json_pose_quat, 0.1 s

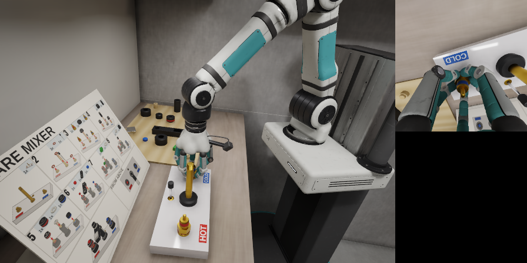R 475 98 51, 0 0 -100, 99 11 0, 24, tips 0 -17 145, 16 -11 146, 20 11 146, -5 20 145, -17 0 145. Base. Camera 577 655 501, -17 -86 -48, -99 15 7
{"arm": {"position": [0.475, 0.098, 0.051], "rotation": [0.001, -0.668, -0.744, 0.000], "gripper": 0.024, "thumb": [0.000, -0.017, 0.145], "index": [0.016, -0.011, 0.146], "middle": [0.020, 0.011, 0.146], "ring": [-0.005, 0.020, 0.145], "little": [-0.017, 0.000, 0.145]}, "base": [0.000, 0.000, 0.000]}

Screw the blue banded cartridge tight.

{"arm": {"position": [0.477, 0.099, 0.053], "rotation": [0.000, -0.676, -0.737, 0.001], "gripper": 0.009, "thumb": [0.001, 0.008, 0.128], "index": [-0.018, 0.012, 0.114], "middle": [-0.018, -0.010, 0.115], "ring": [0.007, -0.017, 0.116], "little": [0.021, -0.004, 0.116]}}
